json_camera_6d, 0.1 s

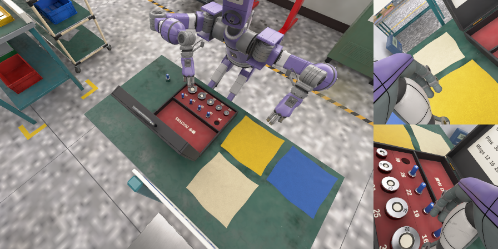R 20 -246 1013, 0 45 89, 4 89 -45, 43, tips 15 18 124, 23 76 125, 6 76 126, -10 40 66. L 403 -36 829, 0 45 89, 66 -67 34, 40, tips 15 -19 124, 24 -74 125, 7 -74 125, -10 -40 66. Base. Camera 919, -1 -45 -89
{"right": {"position": [0.020, -0.246, 1.013], "rotation": [0.999, -0.041, 0.015, 0.043, 0.892, -0.451], "gripper": 0.043, "thumb": [0.015, 0.018, 0.124], "index": [0.023, 0.076, 0.125], "middle": [0.006, 0.076, 0.126], "ring": [-0.010, 0.040, 0.066]}, "left": {"position": [0.403, -0.036, 0.829], "rotation": [-0.752, -0.588, 0.298, 0.659, -0.672, 0.338], "gripper": 0.040, "thumb": [0.015, -0.019, 0.124], "index": [0.024, -0.074, 0.125], "middle": [0.007, -0.074, 0.125], "ring": [-0.010, -0.040, 0.066]}, "base": [0.000, 0.000, 0.000]}

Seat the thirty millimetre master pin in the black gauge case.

{"right": {"position": [-0.017, -0.271, 1.027], "rotation": [0.999, -0.046, 0.020, 0.050, 0.891, -0.450], "gripper": 0.044, "thumb": [0.015, 0.018, 0.124], "index": [0.023, 0.076, 0.125], "middle": [0.006, 0.076, 0.126], "ring": [-0.010, 0.040, 0.066]}, "left": {"position": [0.403, -0.036, 0.828], "rotation": [-0.752, -0.587, 0.299, 0.659, -0.672, 0.338], "gripper": 0.040, "thumb": [0.015, -0.019, 0.124], "index": [0.024, -0.074, 0.125], "middle": [0.006, -0.074, 0.125], "ring": [-0.010, -0.040, 0.065]}, "base": [0.000, 0.000, 0.000]}
